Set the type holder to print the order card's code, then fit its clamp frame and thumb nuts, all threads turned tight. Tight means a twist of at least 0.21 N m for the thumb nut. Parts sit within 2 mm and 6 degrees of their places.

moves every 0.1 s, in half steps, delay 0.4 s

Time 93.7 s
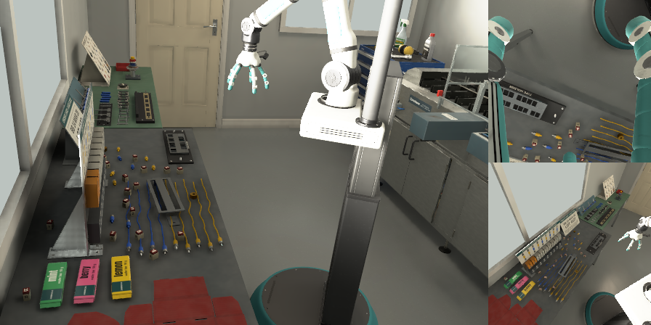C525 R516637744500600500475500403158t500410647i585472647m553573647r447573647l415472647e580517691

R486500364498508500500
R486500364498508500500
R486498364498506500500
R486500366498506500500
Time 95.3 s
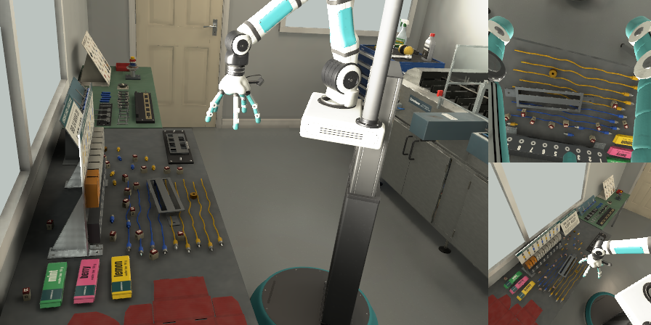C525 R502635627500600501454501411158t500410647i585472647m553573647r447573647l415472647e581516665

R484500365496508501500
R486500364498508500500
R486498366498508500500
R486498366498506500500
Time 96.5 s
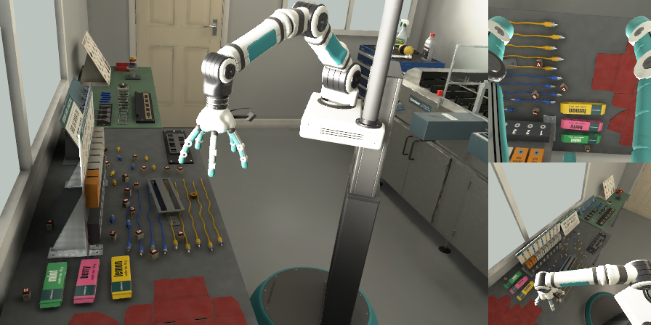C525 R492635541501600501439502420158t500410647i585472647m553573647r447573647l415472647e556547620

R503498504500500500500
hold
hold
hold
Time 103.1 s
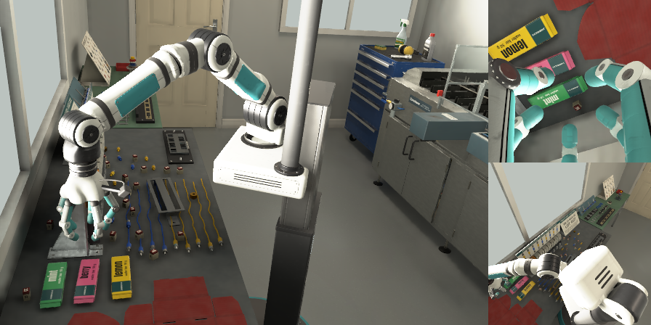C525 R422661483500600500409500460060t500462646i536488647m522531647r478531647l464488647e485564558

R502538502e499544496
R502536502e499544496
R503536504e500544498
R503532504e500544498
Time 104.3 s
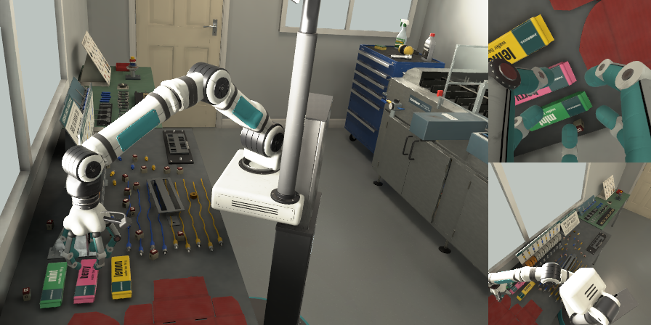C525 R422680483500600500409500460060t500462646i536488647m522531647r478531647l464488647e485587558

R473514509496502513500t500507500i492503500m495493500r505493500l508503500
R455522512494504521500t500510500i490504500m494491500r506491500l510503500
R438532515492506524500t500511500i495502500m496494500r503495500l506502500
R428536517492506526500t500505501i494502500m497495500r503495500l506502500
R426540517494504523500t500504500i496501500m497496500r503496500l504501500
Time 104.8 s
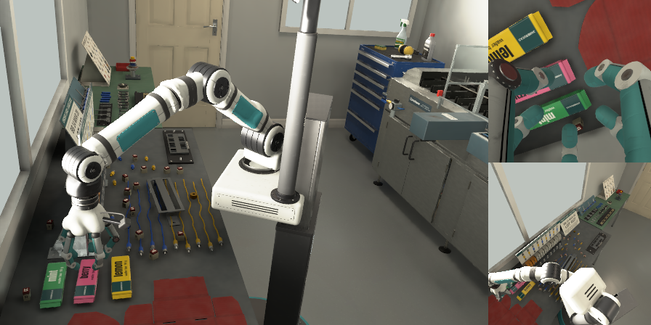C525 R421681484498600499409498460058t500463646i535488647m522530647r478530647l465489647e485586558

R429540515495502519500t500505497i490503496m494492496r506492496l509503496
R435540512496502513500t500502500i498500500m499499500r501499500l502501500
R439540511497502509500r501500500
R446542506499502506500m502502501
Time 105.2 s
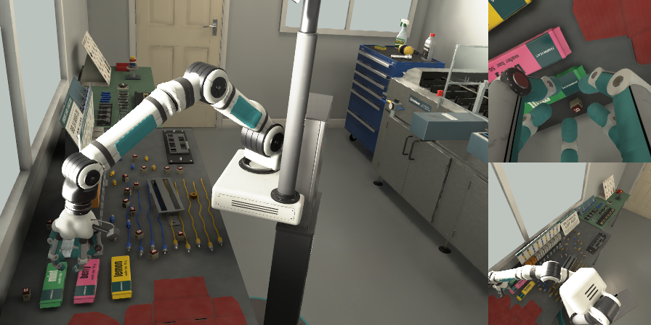C525 R407688486482598495409481464038t500474647i527492647m516522647r483523647l474492647e483587559

R452540504i501500500
R464536502499500504500
R476528500r499500500
R487516498
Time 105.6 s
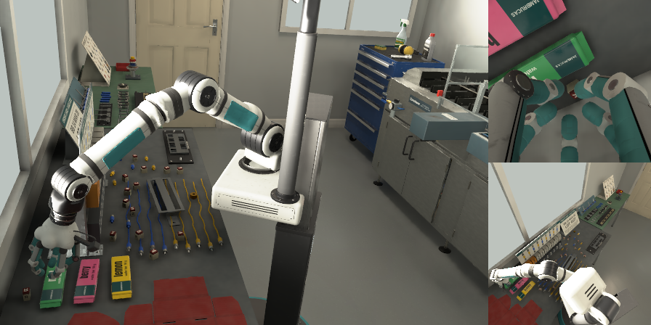C525 R392697489472596493411472466030t500477646i522493646m514518646r486519646l478493646e476594558

R494508501
hold
hold
hold
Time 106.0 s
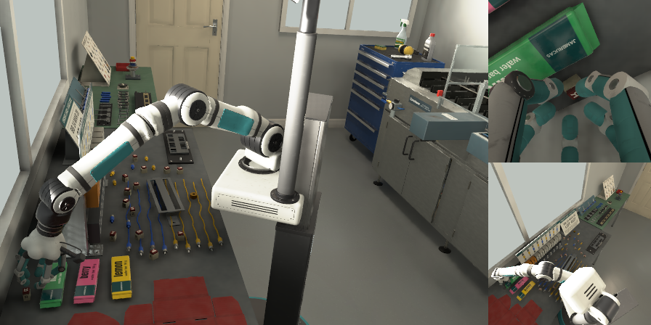C525 R383705489470595493411469466032t500476647i523493646m514519646r486519646l477493647e471603557

hold
hold
R504498501
hold
hold
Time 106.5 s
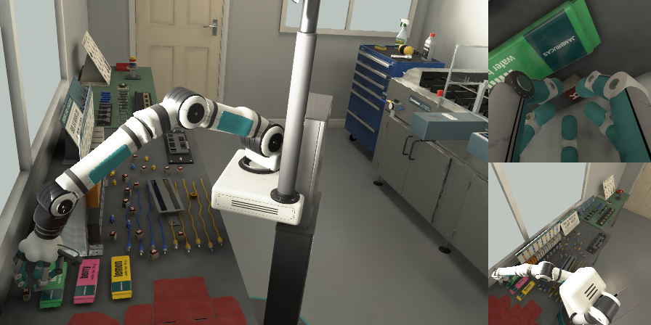C525 R382707489470595493411469466032t500476647i523493646m514519646r486519647l477493647e470605556

hold
R498504498
R493512497
R489520498
R487518496
R491520497
R494516499
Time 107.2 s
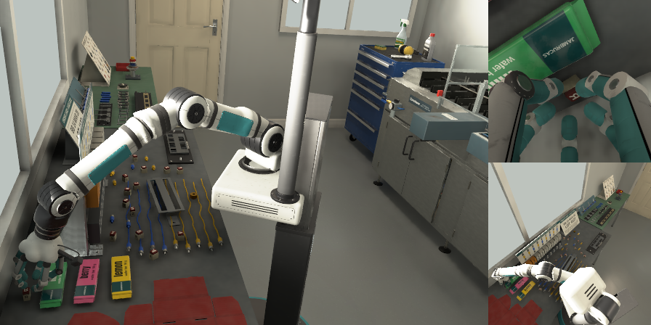C525 R382707488470595493411469466032t500476647i523493646m514519646r486519647l477493647e470605556

R496512501500500500500
R498506500
hold
hold
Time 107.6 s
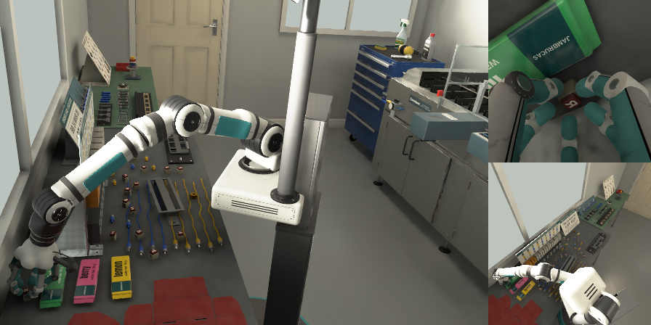C525 R379712487470595493411469466032t500476647i523493646m514519646r486519647l477493647e468611555

R504500501t500498500
hold
Rt500501500i499500500m499500500r501499500l503501499
Rt500503501i496501500m497497500r503496500l506502499
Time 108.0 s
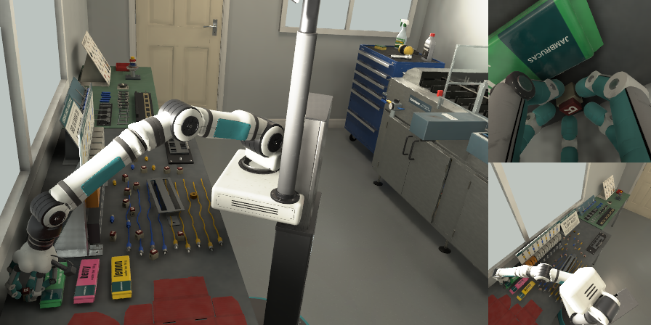C525 R378714487470595493411470466031t500478646i523493646m514519646r486519647l477493647e467613554

R502500502
Rt500503501i496501500r503496500l505501500
Rt500504500i496502500m498496500r503496500l504501500
R502498502t500504500i501500500m497496500r501500500l499500500
Rm499498500
Rt500502498i495502497m498497497r504495497l506502497
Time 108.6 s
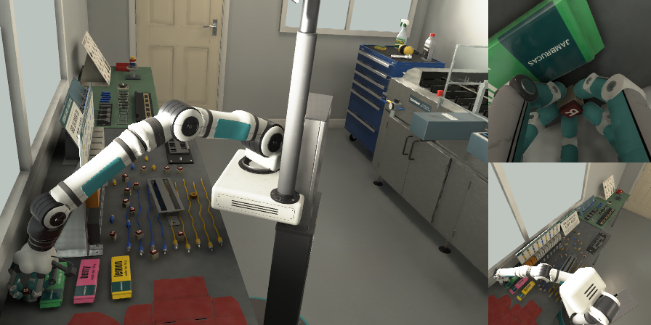C525 R378715487470595493411470466025t500481647i520493646m512517646r488516647l482494646e467614554

Rt500505497i489503495m495493495r506491495l511503495
Rt500507495i486504493m493490493r508488493l514504493
R502496502t500507496i488504494m494491495r506490494l512504494
R502494502i488504494m495493495
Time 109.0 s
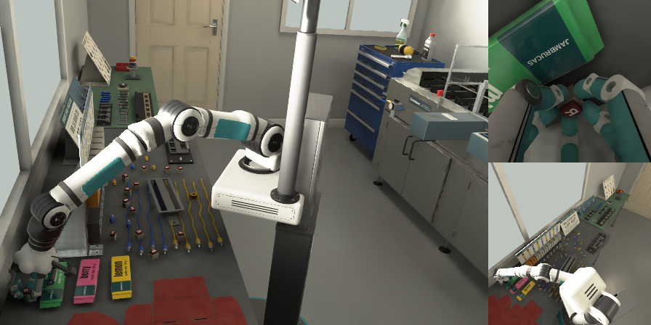C525 R378715487470595493411469466020t500485647i520493647m511516647r489516647l481494647e467614554

R504490501m496493496r505492495
R504488501
R505488503l512504494
R505492503
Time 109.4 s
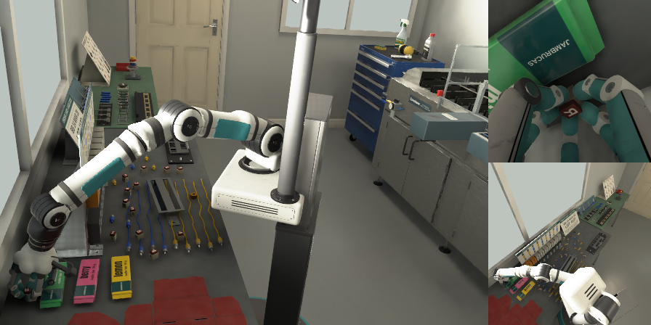C525 R378715487470595493411470466016t500485645i519494646m510514645r491513646l483495646e467614554

hold
hold
R504492501
R507488503
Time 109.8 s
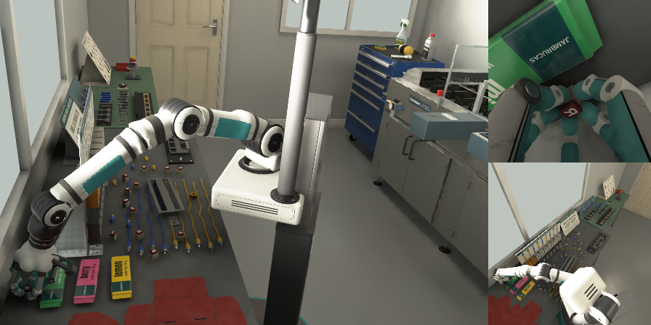C525 R379713487470595493411469466016t500485645i519494646m510514645r491514646l483495646e467612555

R511478504
R518468507i487504494m497493497r504491496
R526462510
R533462512
R541468515i487504493r504491495l513504493
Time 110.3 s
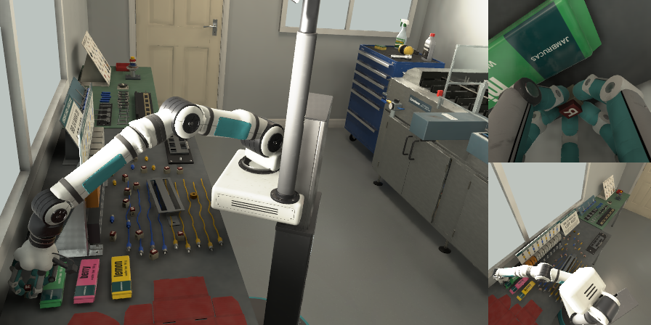C525 R379712487470595493411469466016t500485645i519494646m510514645r491514646l484495646e468611555

R548472520
R559478524
R570480528
R583484534
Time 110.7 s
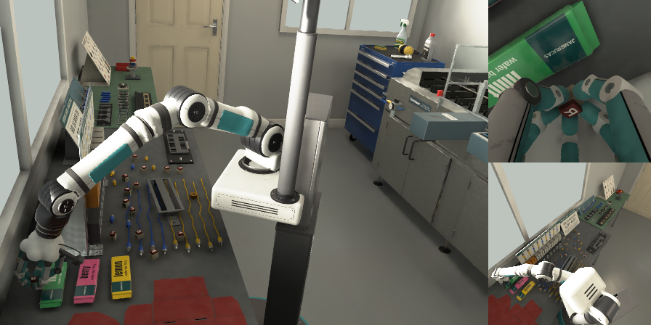C525 R384705489470595493411469466016t500485645i519494646m510514646r490514646l483495646e471602557

R596488540
R614492547
R627494551
R631496552
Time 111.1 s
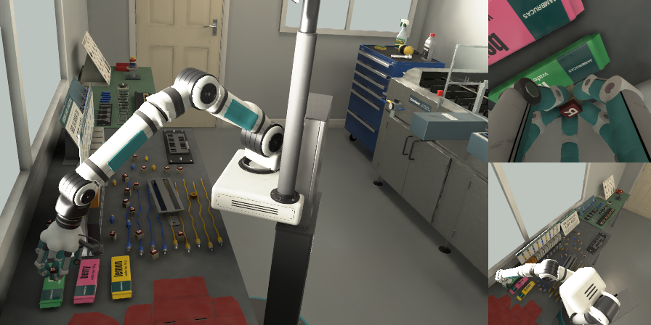C525 R396701494470595493411469466016t500485645i518494646m510514646r490513646l484495646e479590560

R621498550
R586500536t500506497m498493497
R546500520
R518500507
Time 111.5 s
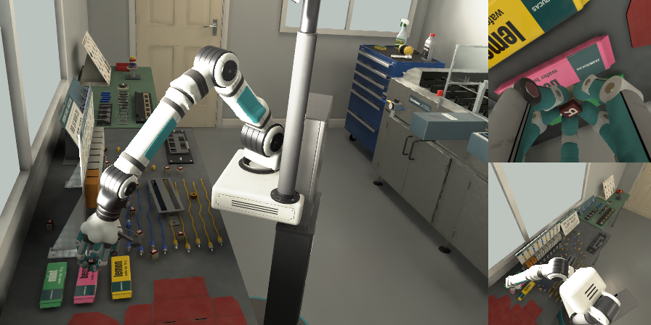C525 R420699503469595492411469466016t500485645i518494646m510514646r490513646l484495646e492575567

hold
R500498502
Ri486504492r503491495l514503492
hold
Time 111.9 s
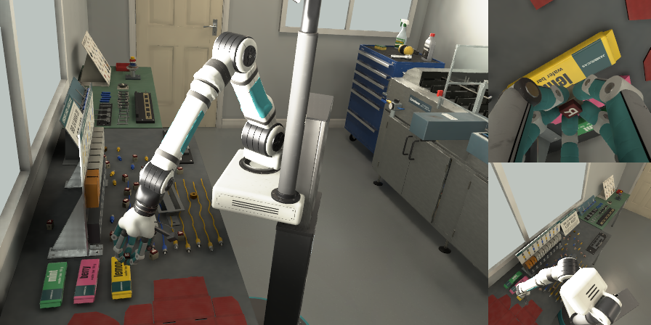C525 R439699510469595493411469466016t500485646i518494646m510514646r491513646l484495646e501567573

hold
R500498502
R498498502
hold
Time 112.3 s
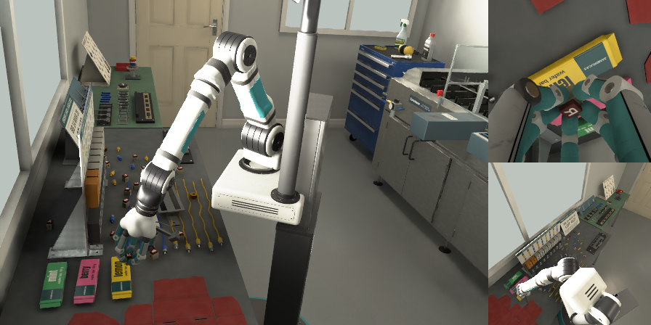C525 R439699510470595493411469466016t500485646i518494646m510513646r491513646l484495646e502567573

hold
hold
B500497500
Rm498494497r503492496l514504492 B501490500
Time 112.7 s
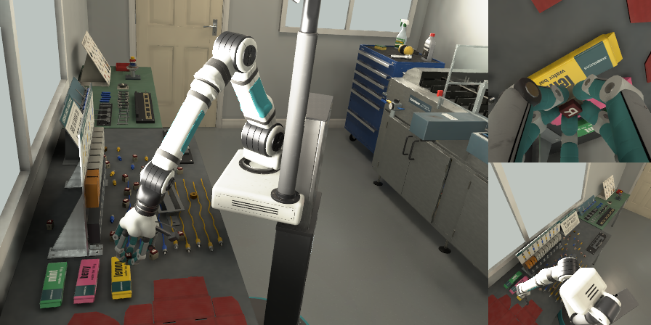C525 R439699511470595493411469466016t500485646i519494646m510513646r490513646l484494646e502567573

B502479500
B504467500
B505457500
B506449500
B507443500
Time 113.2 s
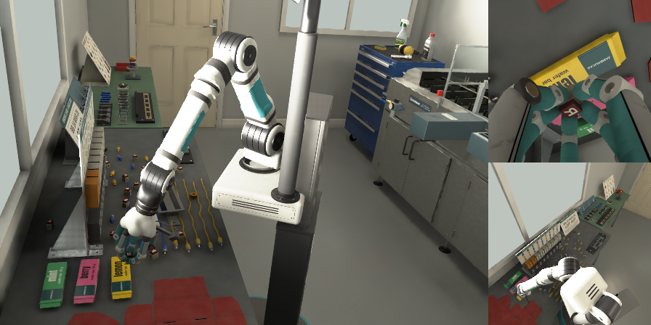C525 R439699513470595493411470466016t500485646i519494646m510513646r490513646l484494646e502567575

B508438500
B508435500
B507434500
Ri485504492 B507435500
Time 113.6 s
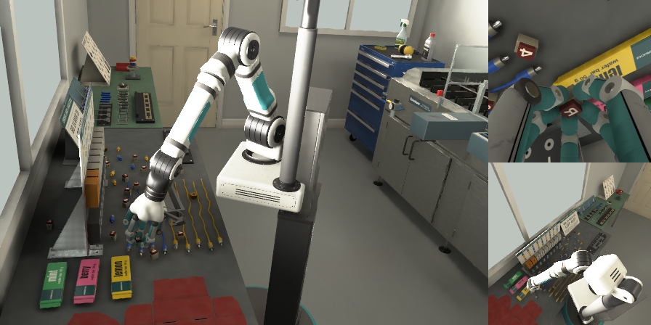C525 R442699533470595493411469466016t500485646i518494646m510513646r490513646l484494646e504567593

B507438500
B507444500
B506451500
B505458500
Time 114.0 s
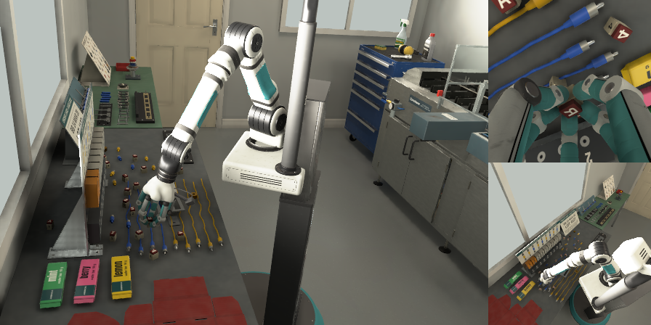C525 R445699558470595493411469466016t500485646i518494646m510513646r490513646l484494646e508567620

B504468500
Rr502493496 B503479500
B501490500
hold
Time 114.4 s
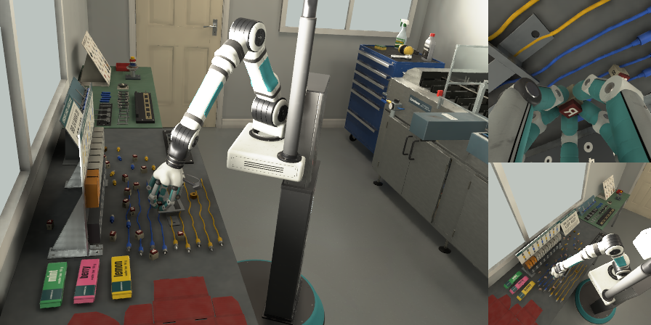C525 R448699585470595493411469466016t500485646i518494646m510513646r490513646l484494646e511567644

hold
hold
hold
R498496521500506500500
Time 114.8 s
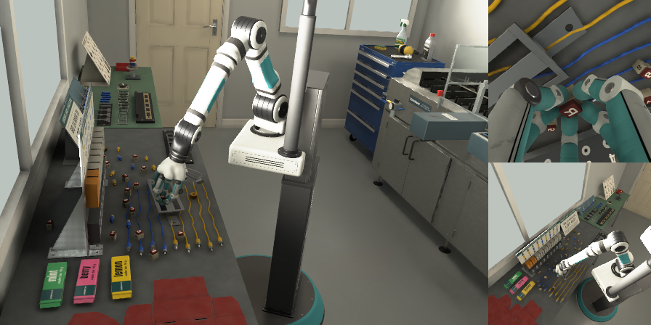C525 R449699593470595493411469466017t500485646i518494646m510513646r490513646l484495646e512567655

R491498540500512500500
R477498577500526498500
R467498611500538498500
R462498629500542498500
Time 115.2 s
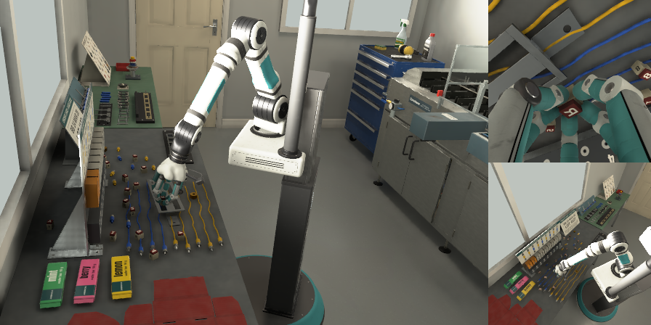C525 R449699592470595493411469466017t500485646i518494646m510513646r490513646l484495646e512567655

R461500633500544498500
R461500633502544498500
R463498633502544498500
R461496633500546498500
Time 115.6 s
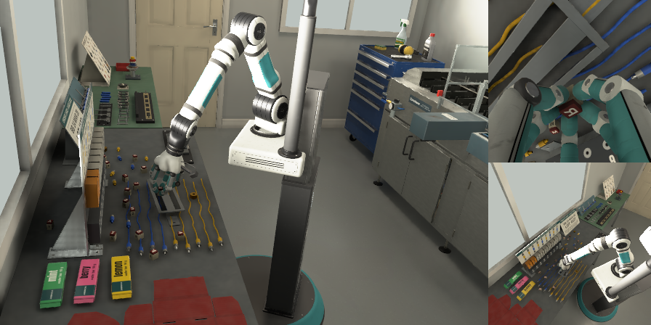C525 R444699611470596499405471487017t500485646i518494646m510513646r490513646l484495646e511565661

R461498635500546498500i484504491m498495497r502493497l515504491
R461498635502544500500
R461498633502544500500
R461498633500544498500
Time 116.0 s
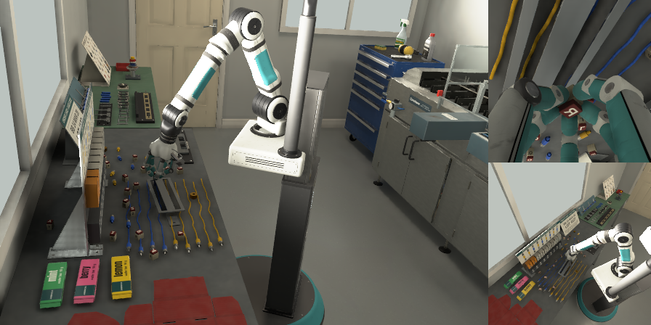C525 R435699640474596508406473518017t500485646i518494646m510513646r490513646l484495646e509562671

R459498633500546498500
R459498635500546500500
R461498633500544500500
R461498633500544500500
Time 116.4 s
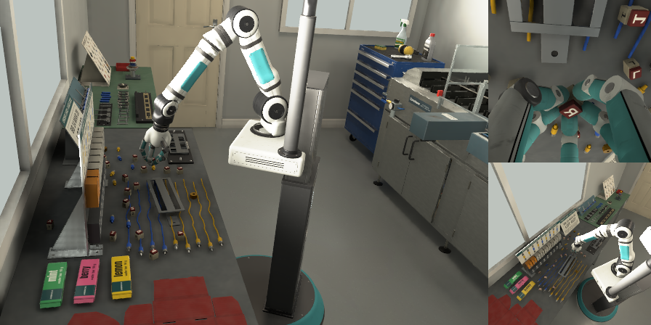C525 R427699669479597515416474548017t500485646i518494646m510514645r490514646l484495646e505562679

R459498635500544498500
R459498635500544498500
R461504633500544500500
R463528624500542502500
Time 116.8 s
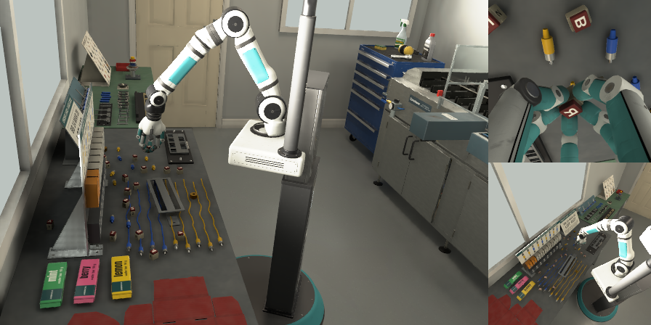C525 R418699698486597520437476574017t500485646i518494646m510514645r490514646l484495646e499564688

R469552609500536500500
R480558571500522500500
R491548532500510502500
R499532506
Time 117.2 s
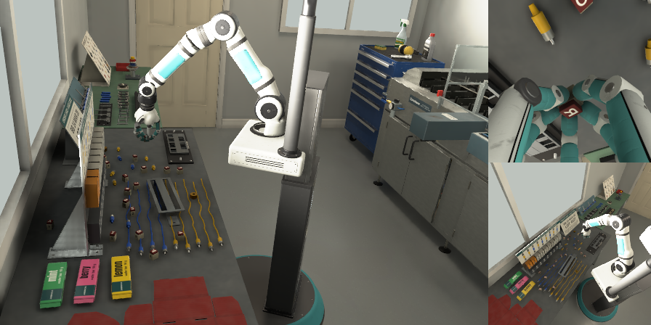C525 R410700727494597522464478591017t500485646i518494646m510514645r490514646l484495646e490570699

R500520500
R502512500
R502508500
hold
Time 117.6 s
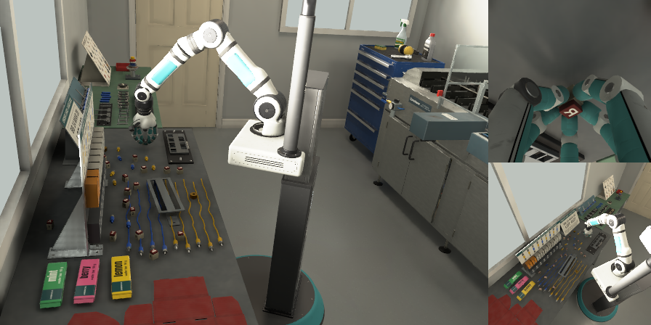C525 R406712740498598522478478595017t500485646i518494646m510514645r490514646l484495646e480580707

hold
hold
hold
hold
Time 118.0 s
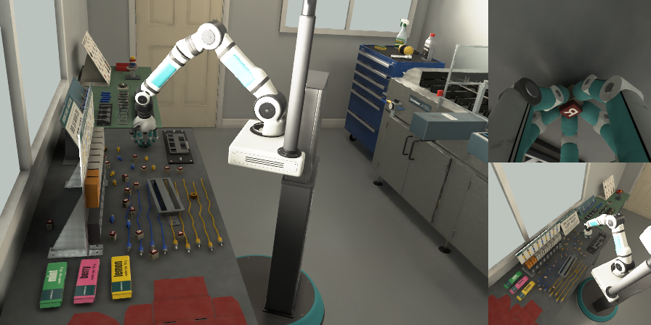C525 R406714740497598522478478595017t500485646i518494646m510514645r490514646l484495646e478581708

R502498500
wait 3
R502500500t500503499i492502496m499497499r501497499l508502496
Rt500499500i499500500m500499500r500499500l501500500
Ri501500500m500501500r500501500l499500500
Rm501501500r499501500
R502496502t500499499i501500499l499500499
Rm501501500r499501500
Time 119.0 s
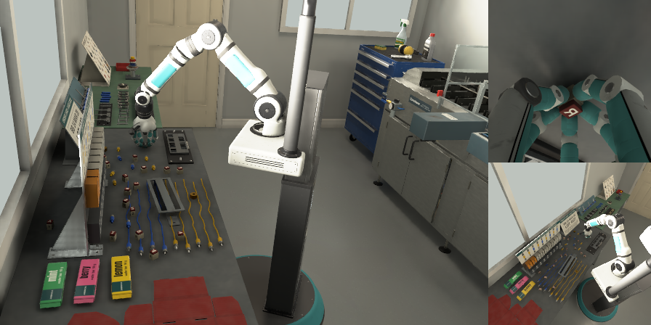C525 R406715739497597522478478595017t500485646i518494646m510514646r490514646l484495646e478581708

R502496502t500495500i505498500m503504500r497504500l496498500
R502496502t500490501i508497500m505507500r495507500l492497500
R502494502t500487501i511496500m507510500r493509500l489496500
R502488502t500486501i512496501m508511501r492510501l488496501
